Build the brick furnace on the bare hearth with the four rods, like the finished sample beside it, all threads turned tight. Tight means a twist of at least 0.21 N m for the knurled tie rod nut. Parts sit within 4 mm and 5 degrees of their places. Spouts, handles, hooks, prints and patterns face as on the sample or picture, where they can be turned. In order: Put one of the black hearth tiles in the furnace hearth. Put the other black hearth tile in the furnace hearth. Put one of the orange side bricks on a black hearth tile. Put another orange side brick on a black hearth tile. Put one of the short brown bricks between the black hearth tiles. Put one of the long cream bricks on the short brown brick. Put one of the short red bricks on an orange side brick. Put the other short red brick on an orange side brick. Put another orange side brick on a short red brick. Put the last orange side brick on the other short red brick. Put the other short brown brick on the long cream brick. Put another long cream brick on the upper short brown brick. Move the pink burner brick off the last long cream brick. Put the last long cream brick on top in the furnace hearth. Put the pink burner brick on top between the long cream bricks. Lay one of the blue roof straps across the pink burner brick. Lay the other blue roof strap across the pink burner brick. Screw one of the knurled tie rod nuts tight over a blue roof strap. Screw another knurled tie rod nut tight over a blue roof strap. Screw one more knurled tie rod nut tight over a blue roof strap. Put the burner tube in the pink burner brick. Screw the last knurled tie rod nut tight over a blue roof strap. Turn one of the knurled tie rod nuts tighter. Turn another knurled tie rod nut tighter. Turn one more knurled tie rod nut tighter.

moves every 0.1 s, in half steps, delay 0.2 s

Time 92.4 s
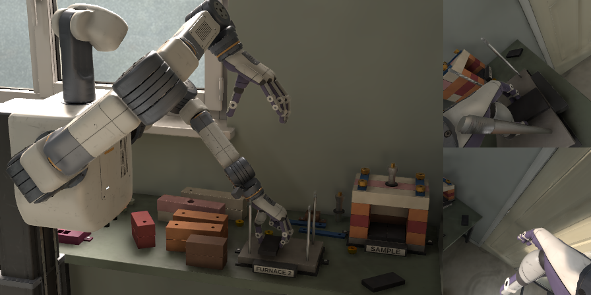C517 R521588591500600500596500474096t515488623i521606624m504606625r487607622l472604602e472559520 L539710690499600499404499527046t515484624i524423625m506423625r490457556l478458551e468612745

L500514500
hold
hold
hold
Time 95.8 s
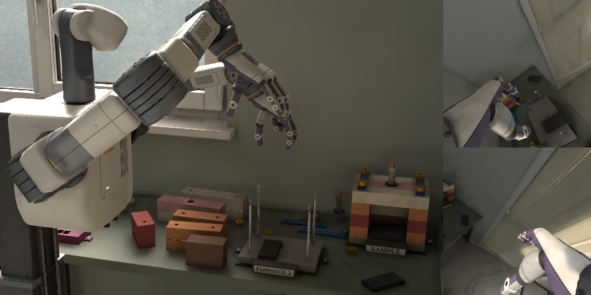C517 R521588591500600500596500474096t515488623i521606624m504606625r487607622l472604602e472559520 L539634690499600499404499527065t516493625i524413626m506413625r490459566l479461560e454608749

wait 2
B500500496
B500500485
B500500470
B500500455
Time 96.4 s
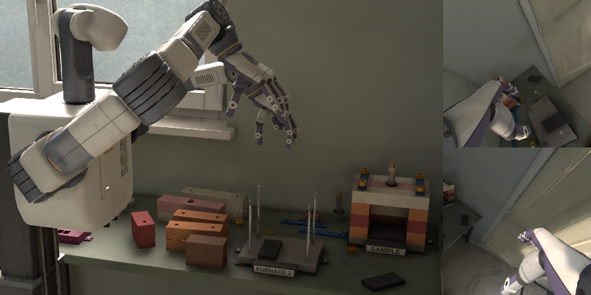C517 R520588591500600500596500473096t515488623i521606624m504606625r487607622l472604602e471559520 L539633690499600499404499528065t516493625i524413626m506413625r490459566l479461560e455608748

L501498496500500500500 B500500443
B500500434
B500500431
L499500502 B500500429
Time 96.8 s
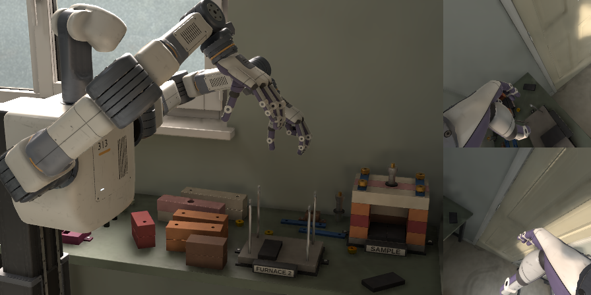C517 R517588578500600500592500461096t515488623i521606624m504606625r487607622l472604602e459559513 L548633673498600499408499540065t516493625i524413626m506413625r490459566l479461560e471608742

B500500434
B500500441
B500500452
B500500468
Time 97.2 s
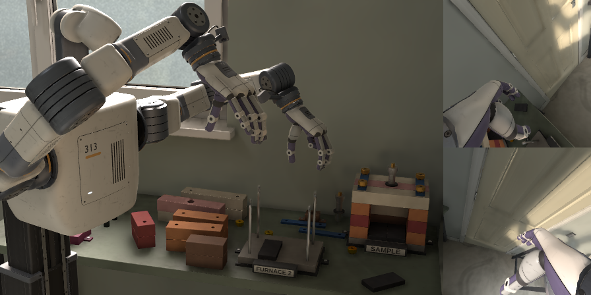C517 R507588556500600500582500443096t515488623i521606624m504606625r487607622l472604602e437559505 L557633644498600499418499557065t516493625i524413626m506413625r490459566l479461560e496608727

B500500483
hold
hold
hold
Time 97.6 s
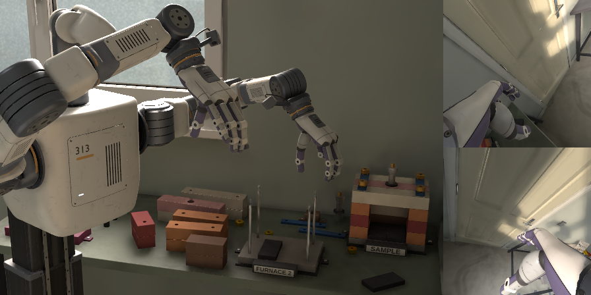C517 R500588546500600500576500435096t515488623i521606624m504606625r487607622l472604602e425559503 L559633628498600499425499566065t516493625i524413626m506413625r490459566l479461560e508608717

hold
hold
R498502499 L500502500
R500512500e500512500 L500512500e500512500
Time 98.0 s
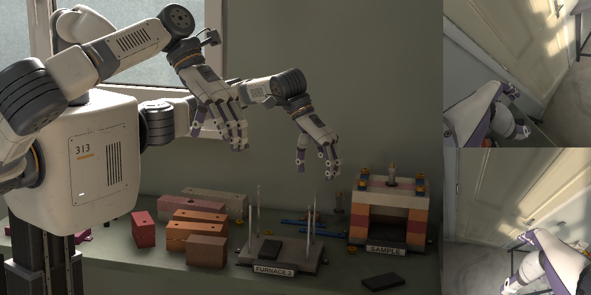C517 R500588547500600500576500435096t515488623i521606624m504606625r487607622l472604602e426559503 L559633628498600499425499566065t516493625i524413626m506413625r490459566l479461560e507608717

R502528501e500528500 L500528500e500528500
R502546501e500544500 L500544500e500542500
R500552500e501550498 L501552498e499548502
R500554500e501550498 L500554500e499548502
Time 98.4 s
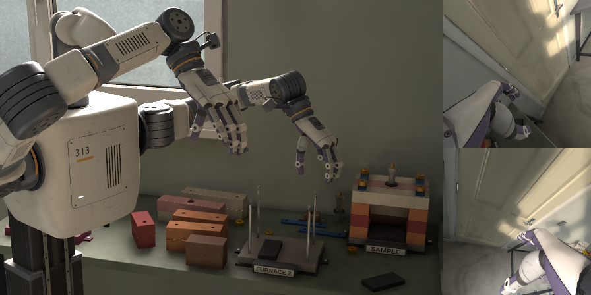C517 R500591547500600500576500435096t515488623i521606624m504606625r487607622l472604602e426562503 L559636628498600499425499566065t516493625i524413626m506413625r490459566l479461560e507610717

R500546500e500546500 L500546500e500546500
R500532500e498538503 L499532502e503542499
hold
L500502500
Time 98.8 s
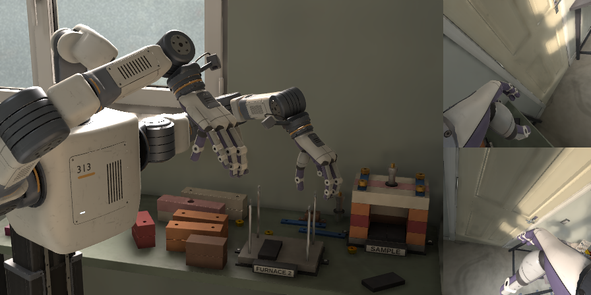C517 R500601547500600500576500435096t515488623i521606624m504606625r487607622l472604602e426571503 L559646628498600499425499566065t516493625i524413626m506413625r490459566l479461560e507620717

hold
hold
hold
L514516507500502500500i500502500m500502500
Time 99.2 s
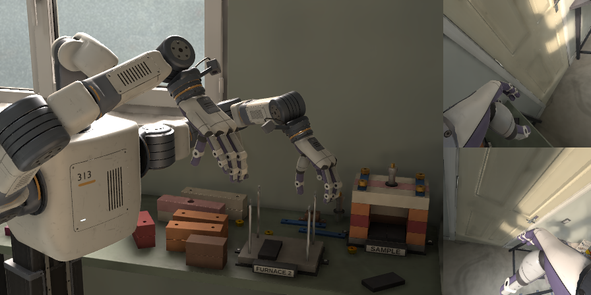C517 R500603547500600500576500435096t515488623i521606624m504606625r487607622l472604602e425574503 L559648628498600499425499566065t516493625i524413626m506413625r490459566l479461560e507623717

L531532515500506500500t500497500i500501500l500499499
L550552526500510500500t500487499i499506500m500507499r500500498l500499498
L565566533500514500500t500497500i500502500m500502500r500501500l500500499
L573576538501516498500t500488499i499507500m500506499r500500498l500500499
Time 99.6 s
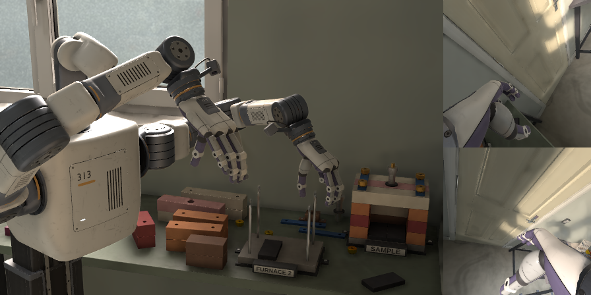C517 R500603547500600500576500435096t515488623i521606624m504606625r487607622l472604602e425574503 L560650629498600499425499567064t516493625i524414626m506414625r490459566l479461560e507623717

L575580539501516498500t499506500i500498500m500497501r500500501l500500501
L575580539499516497500
L575580539499516497500
L576580540501516498500
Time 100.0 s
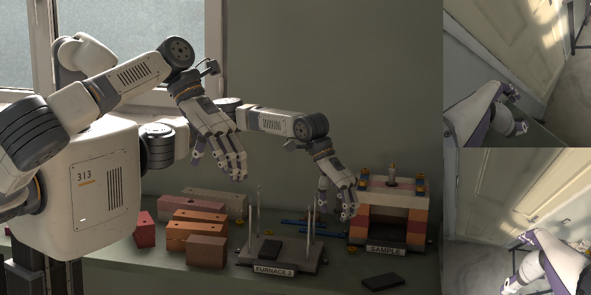C517 R500603547500600500576500435096t515488623i521606624m504606625r487607622l472604602e425574503 L573663636498600500432499574049t516483624i523419626m506419625r490460565l479461558e507622717

L577580539501516498500
L577580539501516498500
L576580540499516497500
L576580540499516497500
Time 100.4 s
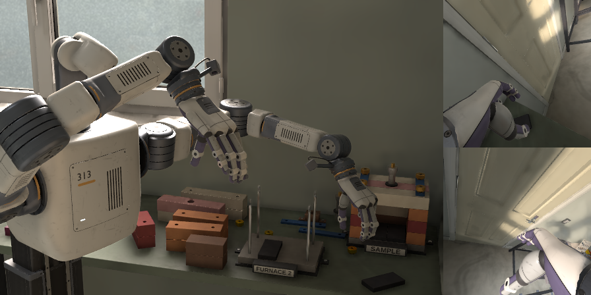C517 R500603547500600500576500435096t515488623i521606624m504606625r487607622l472604602e425574503 L590681644498600500442499581061t514491624i524416626m506415626r490459566l479461559e513623713

L576580540501516498500
L573576538501514498500
L566570534501514498500e556536422
L546558525e539530437
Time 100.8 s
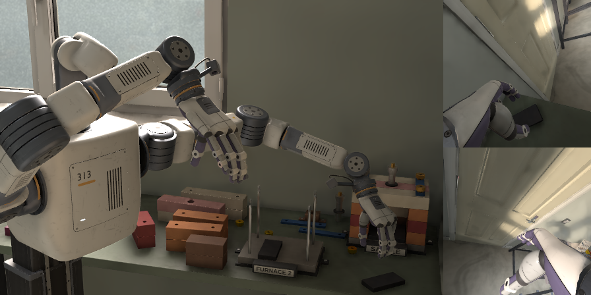C517 R500603547500600500576500435096t515488623i521606624m504606625r487607622l472604602e425574503 L605697652499600500451500587061t514491624i524416626m506415626r490459566l479461559e524627703

L525544514502506497500e526524457
L507524507
hold
L502500501
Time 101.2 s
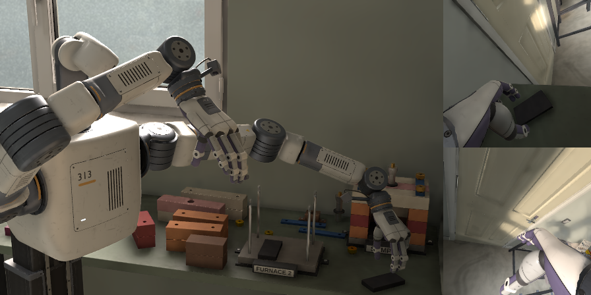C517 R500603547500600500576500435096t515488623i521606624m504606625r487607622l472604602e425574503 L615710657499600500458500591061t514491624i524416626m506415626r490459566l479461559e532633690

hold
hold
L494490487500498500500
L489482476
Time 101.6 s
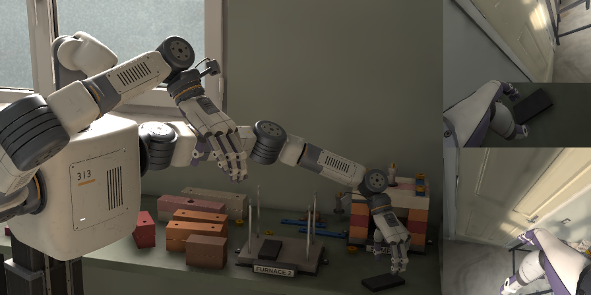C517 R500603547500600500576500435096t515488623i521606624m504606625r487607622l472604602e425574503 L616711658500600501458500591061t514491624i524416626m506415626r490459566l479461559e533634689

L490492479498498499500
L493510488
L498514496
hold
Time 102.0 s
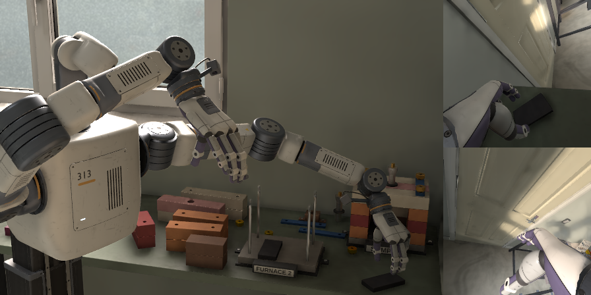C517 R500603547500600500576500435096t515488623i521606624m504606625r487607622l472604602e425574503 L614709654500600500457500590061t514491624i524416626m506415626r490459566l479461559e532632691

hold
L500500500
hold
hold
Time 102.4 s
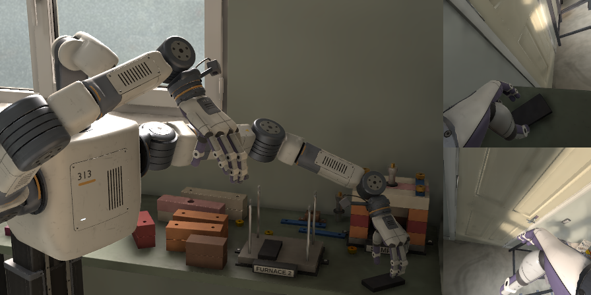C517 R500603547500600500576500435096t515488623i521606624m504606625r487607622l472604602e425574503 L614710654500600500457500590061t514491624i524416626m506415626r490459566l479461559e532633691

L500514500
L500528500501500503500
L500534500
L501534498
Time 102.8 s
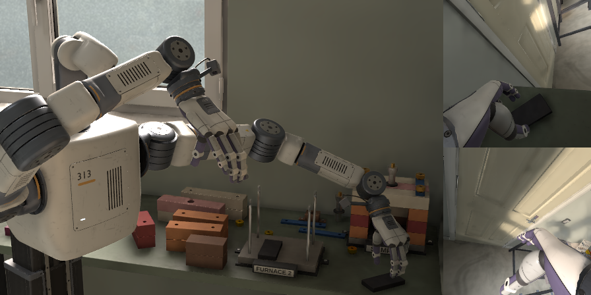C517 R500603547500600500576500435096t515488623i521606624m504606625r487607622l472604602e425574503 L614711654501600500457500590061t514491624i524416626m506415626r490459566l479461559e532633691

L500530500
L498526499
L500516500
hold
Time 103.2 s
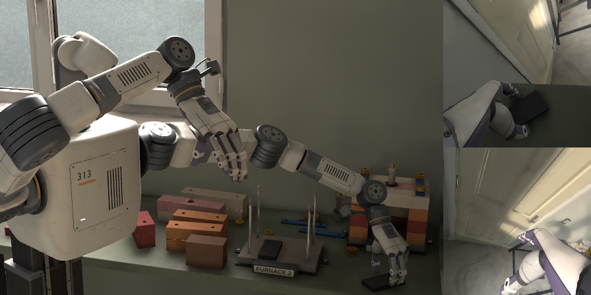C517 R500603547500600500576500435096t515488623i521606624m504606625r487607622l472604602e425574503 L614718654499600500457500590061t514491624i524416626m506415626r490459566l479461559e533637688

hold
hold
Lt501494500i500504500m500505500
hold
Li500504500m500506500
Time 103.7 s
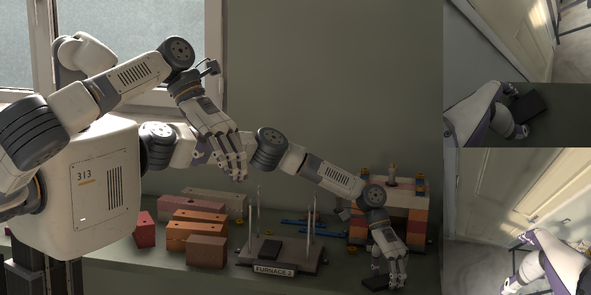C517 R500603547500600500576500435096t515488623i521606624m504606625r487607622l472604602e425574503 L614720654499600500457500590060t514491624i524416626m506415626r490459566l479461559e534638687

Lt500496500i500505500m500506500
Lt500501500i500505500m500501500
Lt499500500i500501500m500501499
Lt501484498i500506499m500508498r500500499l500500499
Lt502467492i499513497m500516495r500500497l500500497
Lt504458487i498519496m499520494l501500497
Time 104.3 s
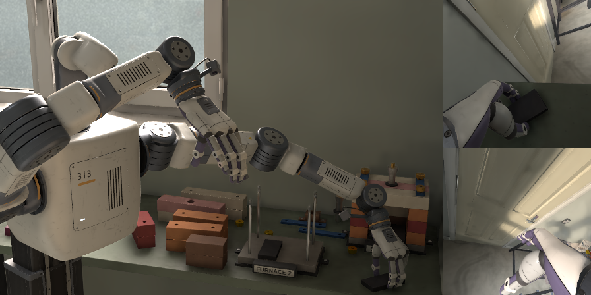C517 R500603547500600500576500435096t515488623i521606624m504606625r487607622l472604602e425574503 L614720654499600500457500590051t515488625i524422626m506421626r490459566l479461559e534638687

Li498519496r500500497
L497488501t504459486i498521495m499522493r500500497l501499498
L496470502l501499498
L488446507500496500500r500500497l500500498
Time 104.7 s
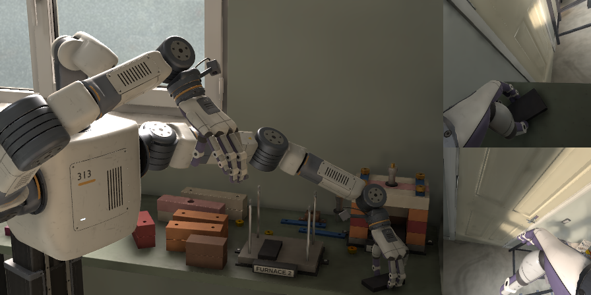C517 R500603547500600500576500435096t515488623i521606624m504606625r487607622l472604602e425574503 L614720654499600500457500590047t515484624i523422625m506422625r490460563l479461557e534638687

L474424514500488500500l500500498
L459410523500482500500r500499497l500500498
L448402528498478499500
L441400531498476499500r500499498l500499498
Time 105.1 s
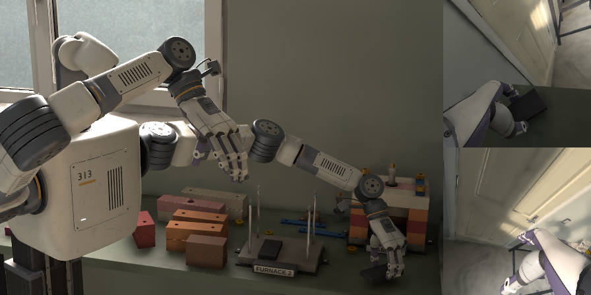C517 R500603547500600500576500435096t515488623i521606624m504606625r487607622l472604602e425574503 L612711655499600501454499589046t515484624i523422625m506422625r490460560l479460554e530632694

L439400532499474502500
L440400530499474502500t503459486r499499498e420476567
L440400530499474502500e422484557
L441402531499474502500e426484547
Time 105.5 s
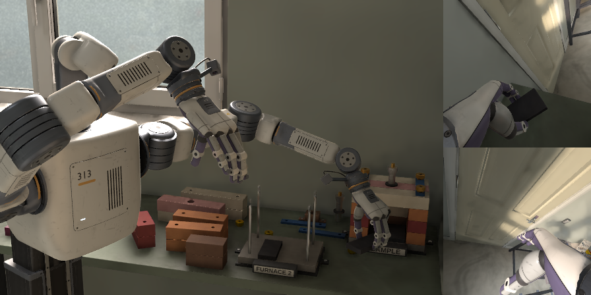C517 R500603547500600500576500435096t515488623i521606624m504606625r487607622l472604602e425574503 L602694660500600500442500581046t515484624i523422625m506422625r490459557l479459552e515623711

L441402531499474502500e428486541
L440400533499474502500
L440400533499474502500
L440400533502474501500
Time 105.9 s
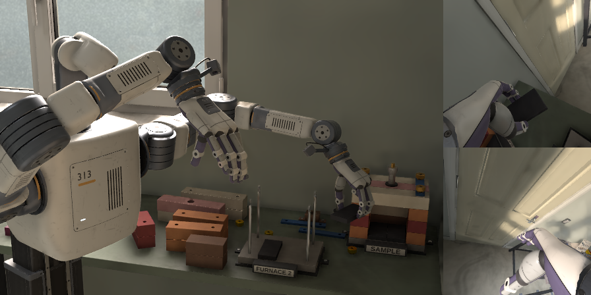C517 R500603547500600500576500435096t515488623i521606624m504606625r487607622l472604602e425574503 L589672667500600500427500568047t515484624i523422625m506422625r490458556l478459551e499620722

L440404530502474501500
L435424534499472502500
L427458538499468502500e423492519
L425506542499466502500e409498519
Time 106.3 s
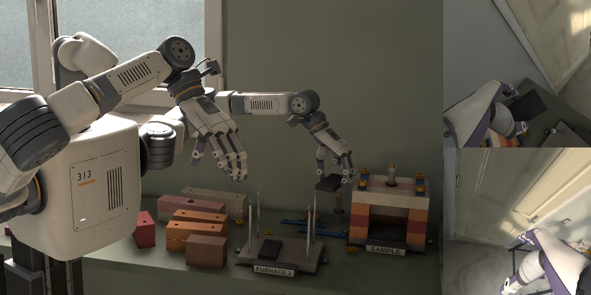C517 R500603547500600500576500435096t515488623i521606624m504606625r487607622l472604602e425574503 L577653674500600500416500554046t515484624i523422625m506422625r490458556l478459551e486617727

L429552539499468502500
L444586530499476502500
L465606517500486500500
L486614507500494500500e480510501
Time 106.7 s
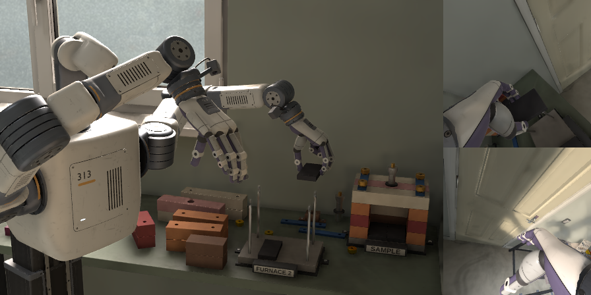C517 R500603547500600500576500435096t515488623i521606624m504606625r487607622l472604602e425574503 L562652682499600499406500533046t515484624i523422625m506422625r490458556l478459551e469616730

L496618502e499516502
L500618500e511520502
L497618501e519518500
L498614499e527524499
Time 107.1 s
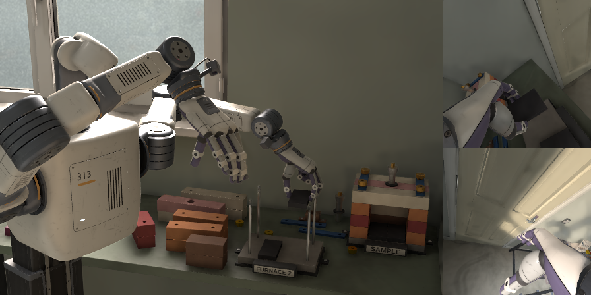C517 R500603547500600500576500435096t515488623i521606624m504606625r487607622l472604602e425574503 L558671684499600499404500527046t515484624i523422625m506422625r490458556l478459551e463617731

L500610500e533528498
L500594500e527526499
Re500498500 L500570500e520522499
L498542499
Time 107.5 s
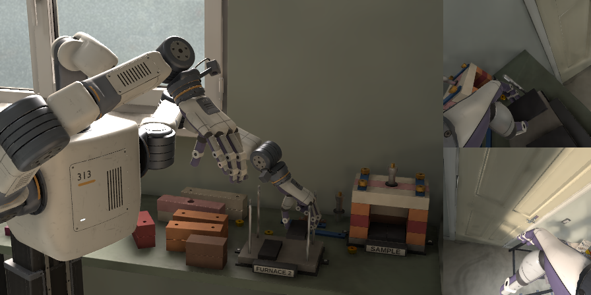C517 R500603547500600500576500435096t515488623i521606624m504606625r487607622l472604602e425574503 L558697684499600499404499527046t515484624i523422625m506422625r490458556l478459551e467622731

hold
hold
hold
hold
